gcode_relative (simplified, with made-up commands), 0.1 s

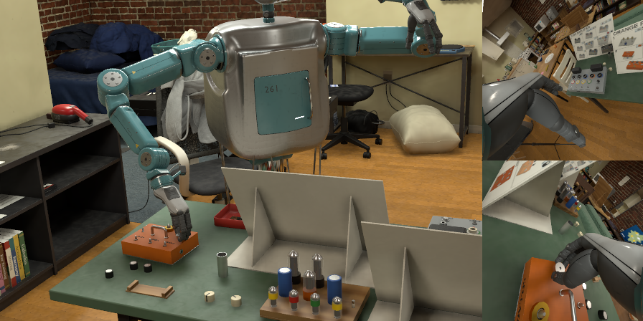R 386 -468 61, -1 0 -100, 99 10 -1, 17, tips 16 31 124, 24 62 125, 6 63 125. L 416 315 492, 0 0 -100, -100 0 0, 96, tips 15 12 123, 21 -106 124, 4 -106 125. Base. Camera 1996 -953 807, -88 37 -31, 41 91 -6

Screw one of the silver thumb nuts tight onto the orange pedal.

T1 G91 G1 X0.0 Y0.0 Z0.0 A0.2 B0.0 C-4.1 S1.7
